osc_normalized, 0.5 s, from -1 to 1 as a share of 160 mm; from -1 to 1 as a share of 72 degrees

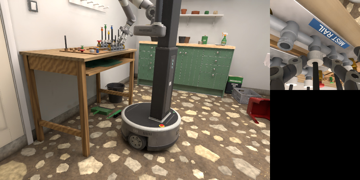R 510 -121 930, 30 40 -86, -74 67 5, 31, tips 0 -28 175, 30 95 176, 0 26 178, -30 96 175. Base. Camera -606 1357 999, 48 -81 -32, -85 -52 5

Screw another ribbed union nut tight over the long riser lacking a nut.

[-0.008, 0.008, 0.000, 0.003, 0.000, -0.248, 0.78, 0.000, 0.000, 0.000, 0.000, 0.000, 0.000, 0.000, 0.007, 0.001, 0.000, 0.000, 0.000, 0.000, 0.000, 0.000]
